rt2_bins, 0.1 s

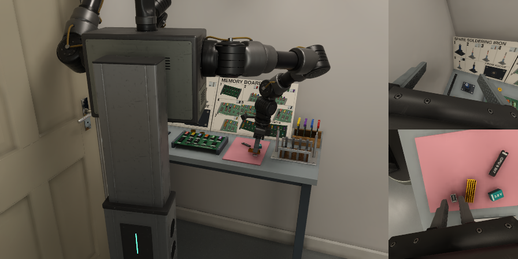R 432 -358 49, 1 15 -99, 100 -6 0, 23. L 552 139 499, 74 31 -60, 5 -91 -41, 110. Base. Camera -1029 -364 749, 90 18 -39, 19 -98 -1

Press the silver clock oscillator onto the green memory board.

0 128 128 128 128 128 128 202 128 128 128 128 128 128 0 128 128 128
